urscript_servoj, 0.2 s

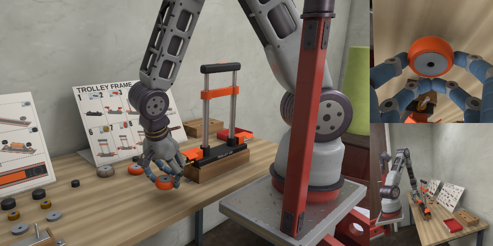R joints -50 26 133 -32 35 56, 588 223 56, 13 -31 -94, 92 39 0, 51, tips 19 -34 146, 18 33 146, -18 6 141, -18 -6 140. Torso joints 343. Base. Camera 14 660 426, 72 -63 -28, -66 -75 0
servoj([-0.8782, 0.4457, 2.3283, -0.5613, 0.6071, 0.9833])
rq_move(152)
set_thumb([0.019, -0.034, 0.146])
set_index([0.018, 0.033, 0.146])
set_middle([-0.018, 0.006, 0.141])
set_ring([-0.018, -0.006, 0.140])
set_torso([0.343])
set_base([0.000, 0.000, 0.0000])

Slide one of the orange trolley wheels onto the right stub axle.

servoj([-0.8772, 0.4266, 2.3158, -0.5285, 0.6428, 0.9517])
rq_move(183)
set_thumb([0.019, -0.015, 0.141])
set_index([0.018, 0.005, 0.138])
set_middle([-0.018, 0.004, 0.140])
set_ring([-0.018, -0.004, 0.139])
